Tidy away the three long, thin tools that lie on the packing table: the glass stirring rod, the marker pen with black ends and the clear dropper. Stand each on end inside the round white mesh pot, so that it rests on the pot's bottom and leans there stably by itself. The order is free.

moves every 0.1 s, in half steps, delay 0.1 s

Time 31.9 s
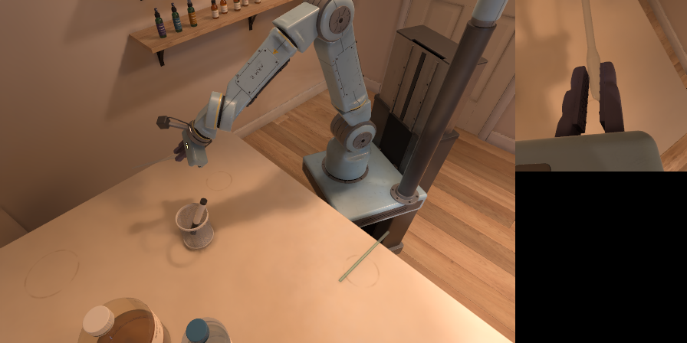C546 R434637406429570505465458584012e533564441

R506456475543448496500
R508458473543448496500
R508462473542448498500
R506466473542448500500
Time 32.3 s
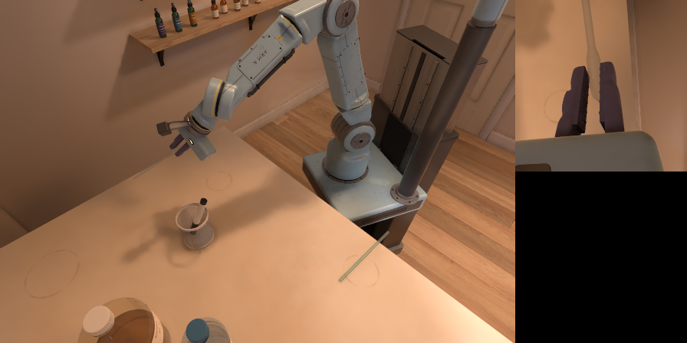C546 R435628401429571500438438548012e535563443

R506468473542448500500
R509470471542448500500
R509472471543446503500
R506476473543446503500
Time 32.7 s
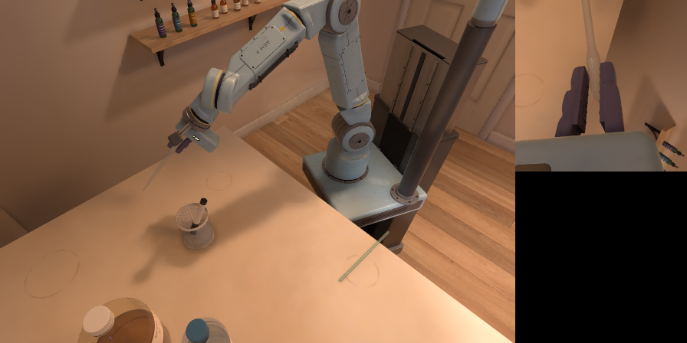C546 R437622395430571494429430506012e536563445

R506480473541448502500
R508484473542448505500
R508484473542446507500
R506488475542446507500
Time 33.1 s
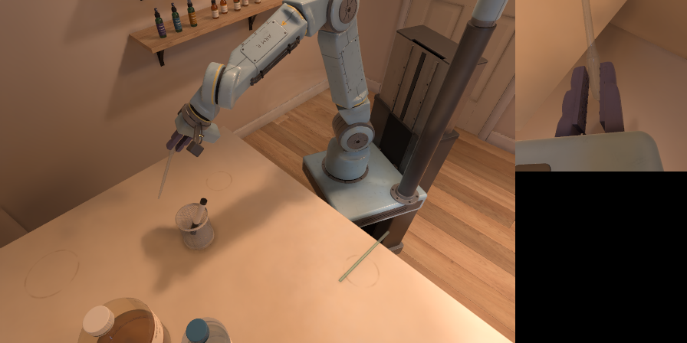C546 R439617389431571488442435451012e536563446

R505490476542446507500
R507492477541448509500
R506496479539448508500
R507500477539450508500
